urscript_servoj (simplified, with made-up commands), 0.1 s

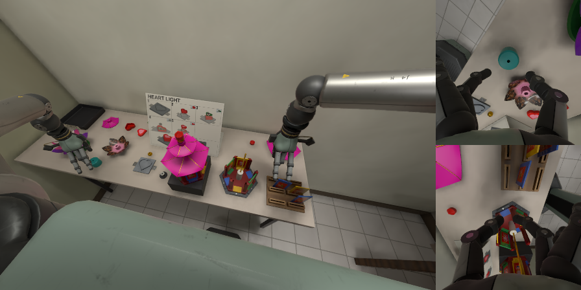R joints 111 28 -121 106 -67 17 -24, 488 -147 975, -9 0 -100, -98 -16 9, 15, tips 0 -17 145, 23 102 129, 0 15 146, -23 98 133. L joints 91 76 -124 49 -65 22 -75, 370 753 866, -2 -2 -100, 79 61 -3, 62, tips 0 41 145, 23 -103 129, 0 -39 147, -23 -103 129. Torso joints 780. Base. Head 13 53. Camera 127 19 1498, 58 13 -81, 22 -98 0
right: servoj([1.9347, 0.4887, -2.1120, 1.8520, -1.1613, 0.2967, -0.4126])
right: rq_move(225)
right: set_thumb([0.000, -0.017, 0.145])
right: set_index([0.023, 0.102, 0.129])
right: set_middle([0.000, 0.015, 0.146])
right: set_ring([-0.023, 0.098, 0.133])
left: servoj([1.5807, 1.3233, -2.1689, 0.8532, -1.1320, 0.3813, -1.3026])
left: rq_move(130)
left: set_thumb([0.000, 0.041, 0.145])
left: set_index([0.023, -0.103, 0.129])
left: set_middle([0.000, -0.039, 0.147])
left: set_ring([-0.023, -0.103, 0.129])
set_torso([0.780])
set_base([0.000, 0.000, 0.0000])
set_head([0.2236, 0.9335])

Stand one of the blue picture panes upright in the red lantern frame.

right: servoj([1.8916, 0.6297, -2.1300, 1.9508, -1.1494, 0.2008, -0.2383])
right: rq_move(226)
right: set_ring([-0.023, 0.104, 0.127])
left: servoj([1.5787, 1.3213, -2.1695, 0.8506, -1.1305, 0.3831, -1.3026])
left: set_thumb([0.000, 0.040, 0.145])
left: set_index([0.023, -0.103, 0.128])
left: set_ring([-0.023, -0.103, 0.128])
set_base([0.000, 0.000, -0.0003])
